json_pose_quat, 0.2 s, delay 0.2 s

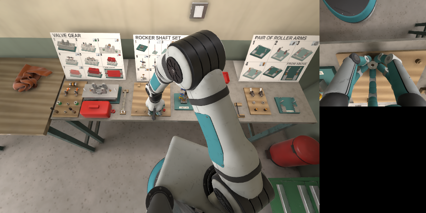R 352 377 850, 0 1 -100, 59 81 0, 24, tips 0 -19 147, 19 -6 147, 11 16 147, -12 17 147, -19 -6 147. Base. Camera -1 212 1705, 41 16 -90, 36 -93 0
{"arm": {"position": [0.352, 0.377, 0.850], "rotation": [0.003, -0.307, -0.952, -0.002], "gripper": 0.024, "thumb": [0.000, -0.019, 0.147], "index": [0.019, -0.006, 0.147], "middle": [0.011, 0.016, 0.147], "ring": [-0.012, 0.017, 0.147], "little": [-0.019, -0.006, 0.147]}, "base": [0.000, 0.000, 0.000]}

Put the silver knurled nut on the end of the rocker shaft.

{"arm": {"position": [0.353, 0.377, 0.862], "gripper": 0.007, "thumb": [0.000, -0.014, 0.144], "index": [0.012, -0.004, 0.143], "middle": [0.007, 0.010, 0.143], "ring": [-0.008, 0.011, 0.143], "little": [-0.011, -0.003, 0.142]}}
